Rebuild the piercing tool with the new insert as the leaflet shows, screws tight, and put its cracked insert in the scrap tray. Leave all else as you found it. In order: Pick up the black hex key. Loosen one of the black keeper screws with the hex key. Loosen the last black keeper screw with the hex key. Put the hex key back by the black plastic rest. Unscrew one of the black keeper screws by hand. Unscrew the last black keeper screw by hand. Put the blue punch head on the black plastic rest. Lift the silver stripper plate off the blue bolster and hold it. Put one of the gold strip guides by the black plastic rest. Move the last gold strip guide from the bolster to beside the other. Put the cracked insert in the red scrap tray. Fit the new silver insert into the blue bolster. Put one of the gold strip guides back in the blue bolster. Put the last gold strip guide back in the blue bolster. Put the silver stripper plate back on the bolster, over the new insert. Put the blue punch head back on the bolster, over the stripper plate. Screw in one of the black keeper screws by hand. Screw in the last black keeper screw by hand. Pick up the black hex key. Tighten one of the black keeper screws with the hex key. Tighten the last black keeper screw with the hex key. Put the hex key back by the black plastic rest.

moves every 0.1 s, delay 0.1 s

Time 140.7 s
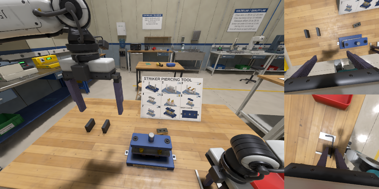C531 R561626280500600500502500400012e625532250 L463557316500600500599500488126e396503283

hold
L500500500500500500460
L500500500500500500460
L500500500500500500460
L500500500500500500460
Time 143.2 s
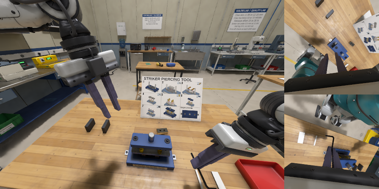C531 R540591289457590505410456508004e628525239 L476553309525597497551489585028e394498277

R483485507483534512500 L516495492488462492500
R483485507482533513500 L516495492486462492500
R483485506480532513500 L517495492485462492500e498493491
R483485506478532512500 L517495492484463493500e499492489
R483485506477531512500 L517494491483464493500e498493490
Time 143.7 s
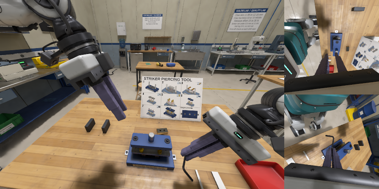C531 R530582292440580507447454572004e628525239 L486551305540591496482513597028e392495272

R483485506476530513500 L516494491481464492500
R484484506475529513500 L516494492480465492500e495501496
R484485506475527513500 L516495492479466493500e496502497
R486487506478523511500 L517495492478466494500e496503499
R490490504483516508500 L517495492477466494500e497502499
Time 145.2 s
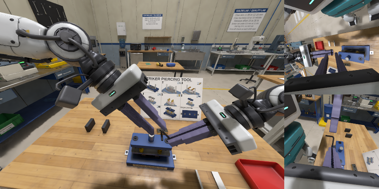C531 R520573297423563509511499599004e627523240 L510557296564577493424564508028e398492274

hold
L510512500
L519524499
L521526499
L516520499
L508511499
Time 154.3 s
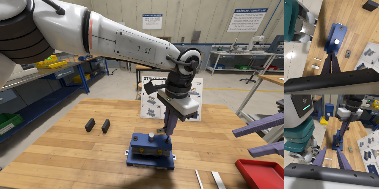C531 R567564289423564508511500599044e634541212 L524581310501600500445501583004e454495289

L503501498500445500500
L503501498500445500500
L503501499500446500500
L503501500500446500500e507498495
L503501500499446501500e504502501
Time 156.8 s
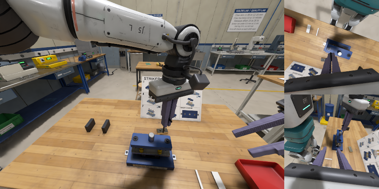C531 R567564289423564509511500599044e633541212 L518570312500600500400500493004e448494290

L488496502500552500500
L488497502500552500500
L488498501500552500500
L488499501500552500500
L489500501500552500500e488511507
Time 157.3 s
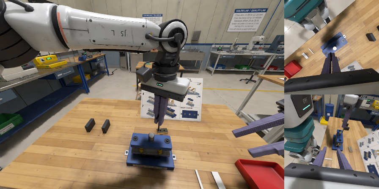C531 R567564289423564508511500599044e634541212 L512569313501600500439501579004e439501296

L489500502500552500500e489510506
L488500502500552501500
L488500501500552500500
L488500502500551500500
L488500502500552500500
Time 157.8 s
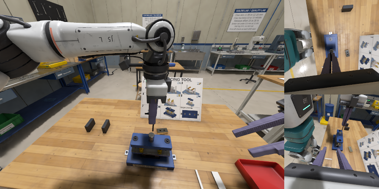C531 R567564289423564508511500599044e634541212 L505568314501600500532500595004e432507299

L489501501500552500500e490510504
L489501501500552501500
L489501501500552501500
L488502502500552500500
L488504502500552500500
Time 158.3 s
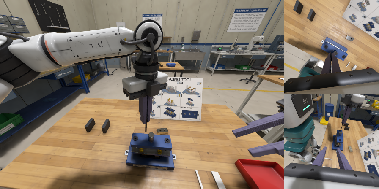C531 R567564289423564508511500599044e633541212 L499569315500600500597500526004e427514302

L488506502500552500500e490512503
L489508501500552501500e489511502
L489508501500552500500
L489509501500549500500
L491512501500536500500
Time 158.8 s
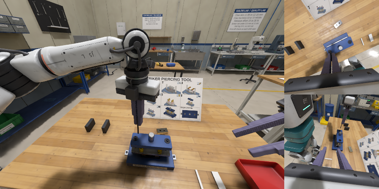C531 R567564289423564508511500599044e634541212 L493574316501600500578499438004e421522304

L495515500500521501500
L499511500500509501500
L500506500500503500500
hold
hold
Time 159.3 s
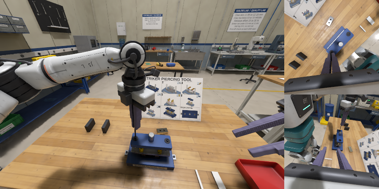C531 R567564289423564508511500599044e634541212 L492578316500600500569500428004e420525304

L500501500
hold
hold
hold
L500500501500498500500
L500501501500495500500
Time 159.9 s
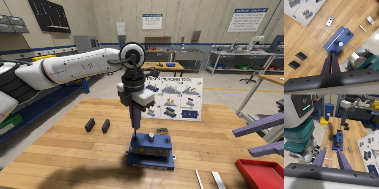C531 R567564289423564508511500599044e633541212 L492578316500600500570500429004e419525304

L500502501500493500500
L499503501500493500500
L499503500500494500500
L500504500500493500500
L500504500500489500500
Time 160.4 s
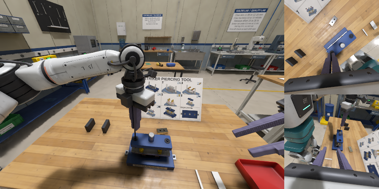C531 R567564289423564508511500599044e633541212 L492580316500600500580500440004e419526304

L499503500500485500500
L499503501500479500500e498495498
L499503501500474500500
L498503501500470500500
L498503501500467500500
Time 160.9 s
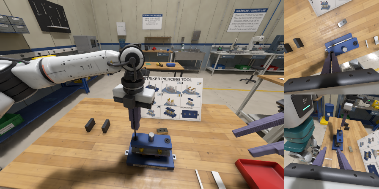C531 R567564289423564508511500599044e633541212 L491580317500600500597500476004e418523304

L498503500500466500500
L498501500500467500500
L498500500500467500500
L498500500500466500500
L498500499500466500500e497492497
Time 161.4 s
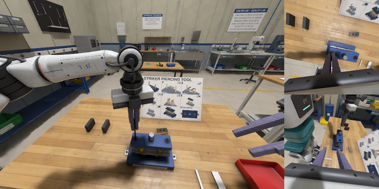C531 R567564289423564508511500599044e633541212 L490581317500600500593500537004e417522303

L498500499500465499500
L498500499500462500500
L499500498500458500500
L499500498500453500500
L499500497500448500500e499488495
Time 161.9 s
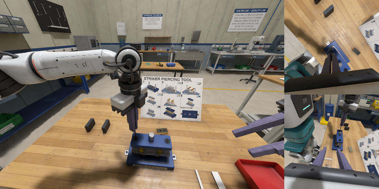C531 R567564289423564508511500599044e633541212 L490581316500600500542500591004e416518301

L500500497500446500500
L500500497500446500500
L501500497500446500500
L501500497500446500500e502486494
L502500498500446500500
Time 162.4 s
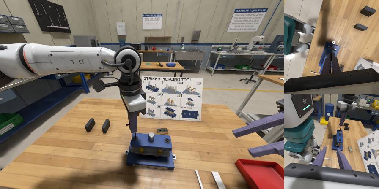C531 R567564289423564508511500599044e633541212 L490581314500600500436500577004e416511298

L502500498500445500500
L503500499500445500500
L503500499500446500500
L503500500500446500500e507485493
L503500500500446500500
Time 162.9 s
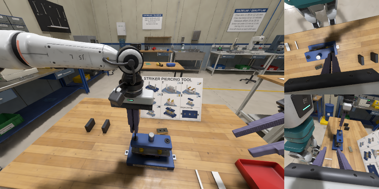C531 R567564289423564508511500599044e634541212 L491581313500600500400500496004e419504295

L503500501500445500500
L503500502500445500500
L502500502500446500500
L502500502500447500500e510484491
L501500502500452500500
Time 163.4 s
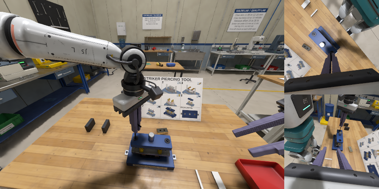C531 R567564289423564508511500599044e634541212 L493581314500600500452500412004e423497291

L501500502500460501500
L500500501500477501500
L500500501500492500500
hold
hold
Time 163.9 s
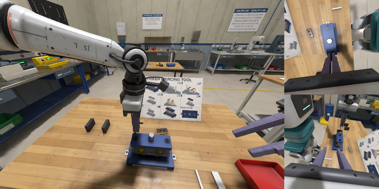C531 R567564289423564508511500599044e634541212 L493581315500600500488500401004e425494289

R500500500500500500485 L500499500500507500500
L500496499500513500500
L500489499500510500500
R500500500 L501483498500506499500
L508481492500514493500
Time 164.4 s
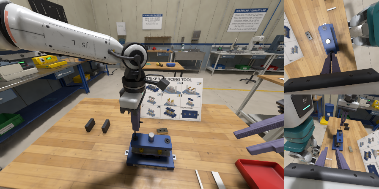C531 R567564289423564508511500599029e633541212 L493576314501600500474500403004e423494289

L514483485501525488500
L517487481502531485500
L520490479504534483500
L520491479506534482500
R498500501 L520492480508534482500
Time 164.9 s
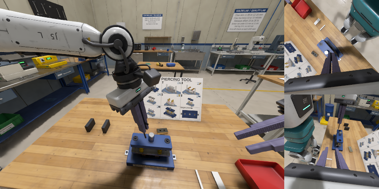C531 R567564289423564508511500599029e633541212 L502569304528596498428519433004e410500289

R487498502 L521493481510533482500
R474495504 L522494483512532481500
R463494506 L523496487514531481500
R456493508 L523499491516528482500e489523506
R454494508e495476523 L519501494513521486500e494517505
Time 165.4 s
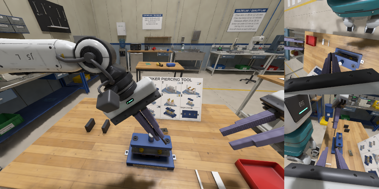C531 R552562292424564508511500599029e633535219 L514567296557582494418556491004e401513293

R454497508 L514501497509514491500
R455504507500501500500 L508501499505508495500
R458511505 L504501500503504497500
R470513504
R482511502
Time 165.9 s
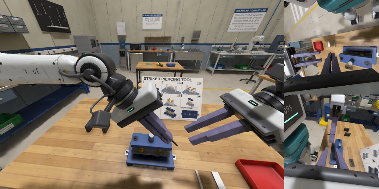C531 R529565296424565508511501599029e629525233 L518567295564577493424564508004e400517294

R491507501 L500500499500500500500
R496503501
R498501501 L500500500
R499501500
hold
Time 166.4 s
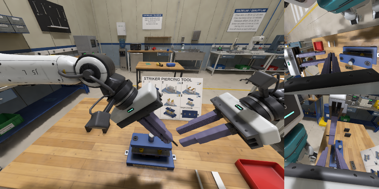C531 R526567296424564509511500599029e629524235 L518567295564577493424564509004e400517294

hold
hold
R493506501
R486512501501499500500
R484514501
R486512501
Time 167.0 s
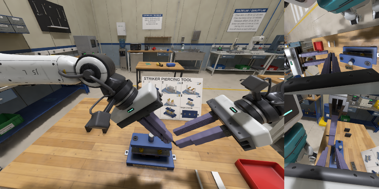C531 R523570296424564508511500599029e627523239 L518567295564577493424564509004e400517294

R492506501
hold
R500500500
hold
R500500500500500500470
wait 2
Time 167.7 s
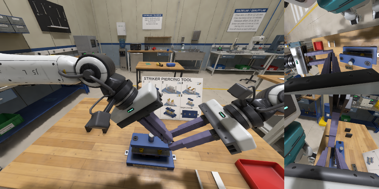C531 R520572297424564508511499599029e627523240 L518567295564577493424564509004e400517294

hold
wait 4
L500500500500500500515
hold
hold
hold
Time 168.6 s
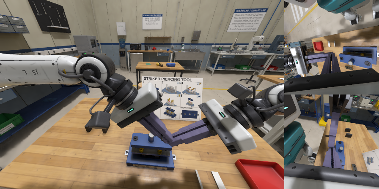C531 R520572297424564508511499599004e627523240 L518567295564577493424564509010e400517294

hold
hold
L495493501
L485482501
L475473503502503500500
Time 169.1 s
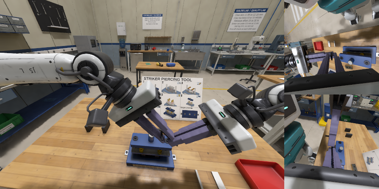C531 R520572297424564508511499599004e626523240 L515564295564577493424564508019e397516292

L470469504507509501500
R503502499504496498500 L474479506514518503500
R508507498512489494500 L484497507523530505500
R512510497519482490500e500499499 L492510508528538506500
R515513495524476488500e500498498 L494514508528540507500
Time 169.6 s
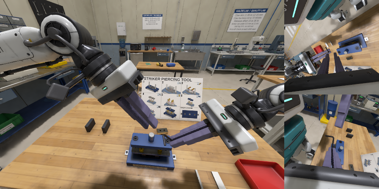C531 R523575295429570508489479597004e627523240 L504558299555583494439545565019e394519291

R517514495525472487500 L494514508527541506500
R518514495524471487500 L494514508526542506500e512504509
R518514495523470487500 L493514509524543507500e511503508
R518514495523468487500 L493513508523544507500
R518514495521467487500 L493513507522545507500
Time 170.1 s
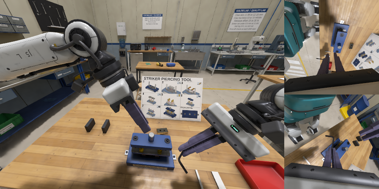C531 R533583292445583506433452557004e627524239 L500565304541591495509501600019e400521296

R517514495519467487500 L493513508520545507500
R517513495518466487500e499497502 L493513509518546507500
R518513495517465488500e499497501 L494513508517547507500
R518513494515465488500 L493513507515547507500
R518514494513464488500 L493512508514547507500e512504506
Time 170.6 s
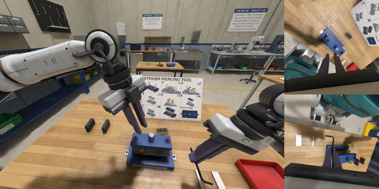C531 R542590290461592504408462495004e627524240 L497572308527596497577481560019e407526300

R518513495512463488500 L493513509512548508500e513503506
R518512495511463488500 L493512508511548508500
R518512495510462488500 L493512508509548508500
R518513495508462488500 L493512508508549508500
R518513495506462489500e496498506 L494515508506549508500
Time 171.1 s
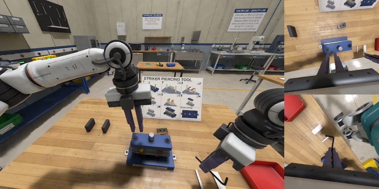C531 R552597287481598502430489429004e626525243 L493578312510599498595490472019e414529304

R518512495504461489500e497497506 L494518508504548508500
R517517495503462489500e497500508 L494521506503539507500
R516528495501465490500e496505511 L496522503502522504500
R512539497500475493500 L499518501501509502500
R506546498500487496500 L500510501
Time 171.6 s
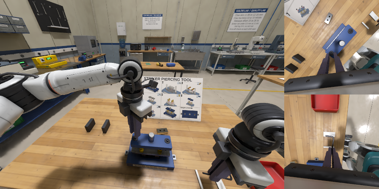C531 R561613284500600499488499401004e625527248 L491589315500600500565500424019e418534306

R502544499 L500504500
R500534500 L500502500
R500520500
R500508500
R500501500
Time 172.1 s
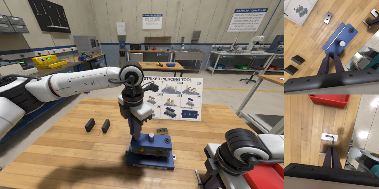C531 R561626284500600500490500401004e624533252 L491590315500600500565500424019e418534306

hold
hold
L500500500500504500497
L500501500499509500500
L500501500499512500500
L500501500500514500500
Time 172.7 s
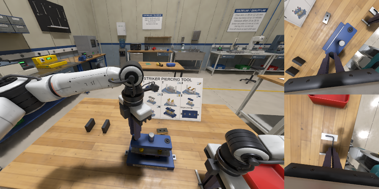C531 R561626284500600500490500401004e624533252 L491590315500600499556500417018e418535306

L500501500500516500500
L500501500500516500500
L500501500500515500500
L500502500500514500500
L500507500500509500500
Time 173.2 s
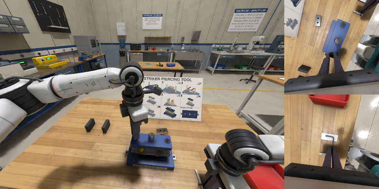C531 R561626284500600500489500401004e624533252 L491591315500600500533500406016e418536306

L500510500500504500500
L500507500500502500500
hold
hold
R500500500500500500521 L500500500500500500483
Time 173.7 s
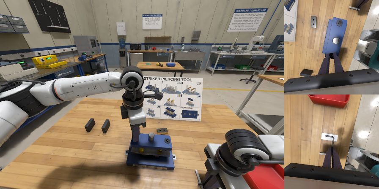C531 R561626284500600500489500401004e624533252 L491594315500600500526500403016e418538306

hold
hold
hold
hold
hold
R500497500 L500500500500499500500
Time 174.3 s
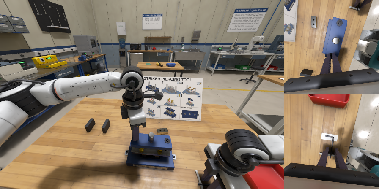C531 R561626284500600500489500401025e624533252 L491594315500600500526500403008e418538306

R500484500e502491495 L500500500500497500500
R501471500500502500500e501486492 L500500500500493500500
R504466502500513500500e503486488 L500500500500482500500e498496499
R507469503500527500500 L500500500500470500500
R509476504500536500500 L500500500500457500500
